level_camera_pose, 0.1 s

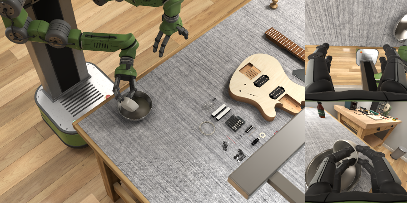R -153 1430 978, -7 32 -95, -97 -25 -1, 0, tips 18 -8 146, 18 6 146, -18 6 146, -18 -9 145. L 50 1330 1197, 0 100 0, -75 0 -66, 126, tips 18 74 147, 18 -74 147, -18 -74 147, -18 74 147. Camera 1523, -2 83 56, 100 2 0
R462858495493532405403475499000t500500500i500500500m500500500r500500500 L512833549500600500425500434126t500500500i500500500m500500500r500500500

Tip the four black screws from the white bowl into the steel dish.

R463857496496520402406466497000t502519490i498474485m498475486r498526485
